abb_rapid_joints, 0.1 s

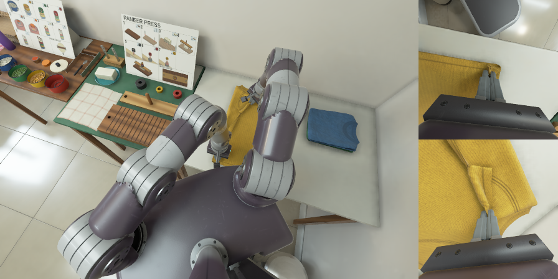R joints 36 64 26 64 31 13 7, 491 -469 32, 28 -6 -96, 92 30 25, 4. L joints -60 75 -3 93 0 15 20, 272 -179 24, 0 0 -100, 65 76 0, 3. Torso joints 815. Base. Camera 0 -26 869, 40 -16 -90, -37 -93 0
T_ROB_R: MoveAbsJ [35.9,63.7,26.0,63.7,31.5,13.1,6.9], vmax, fine, tool0;
T_ROB_R: g_MoveTo 3.8;
T_ROB_L: MoveAbsJ [-60.1,74.5,-3.4,93.4,-0.5,15.2,20.3], vmax, fine, tool0;
T_ROB_L: g_MoveTo 3.5;
Set_torso [815.0];
Set_base [0.0,0.0,0.0];

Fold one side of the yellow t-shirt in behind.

T_ROB_R: MoveAbsJ [36.1,64.0,26.3,63.3,32.0,12.9,6.7], vmax, fine, tool0;
T_ROB_R: g_MoveTo 1.7;
T_ROB_L: MoveAbsJ [-60.1,74.6,-3.4,93.3,-0.3,15.1,20.1], vmax, fine, tool0;
T_ROB_L: g_MoveTo 1.9;
